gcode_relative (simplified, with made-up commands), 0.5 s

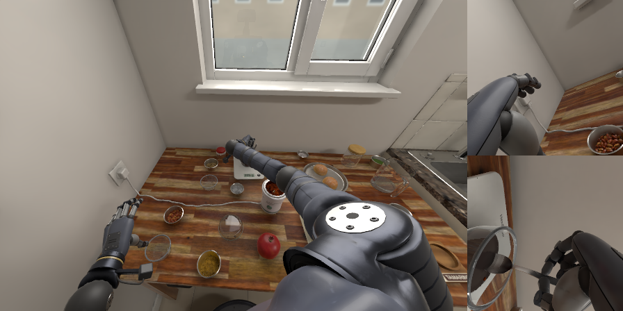R 617 -576 109, -34 -75 -56, 90 -43 3, 0, tips 18 35 107, 19 54 109, 7 44 65, -10 42 58, -21 41 53. L 497 45 173, 54 -37 -76, -73 24 -64, 96, tips 15 23 117, 21 -117 117, 4 -117 118, -13 -118 115, -27 -112 97. Base. Head -37 41. Camera 119 -49 681, 60 -45 -66, -60 -80 0

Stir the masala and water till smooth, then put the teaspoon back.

T1 G91 G1 X12.1 Y21.9 Z2.1 A-1.5 B0.5 C0.0 S0.0
